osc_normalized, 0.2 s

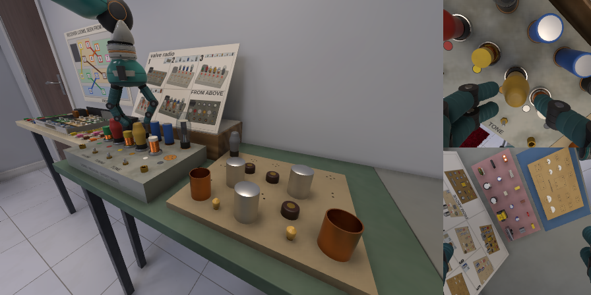R 297 -365 333, 0 1 -100, 0 100 1, 126, tips 0 -75 146, 12 74 147, -12 74 147. L 288 562 130, 1 0 -100, 86 -51 1, 35, tips 0 26 144, 12 -26 146, -12 -26 146. Base. Head 49 23. Camera 169 70 235, 61 69 -39, 75 -66 0

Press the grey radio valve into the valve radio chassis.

[0.000, 0.000, 0.000, 0.000, 0.000, 0.000, -1.00, 0.000, 0.000, 0.000, 0.000, 0.000, 0.000, 0.000, 0.000, 0.000, -0.002, 0.003, 0.298, 0.001, -0.002, -0.099, 0.36, 0.000, 0.008, 0.003, 0.000, 0.000, 0.000, 0.000, -0.006, 0.006, 0.000, 0.000, 0.000, 0.000, 0.000]
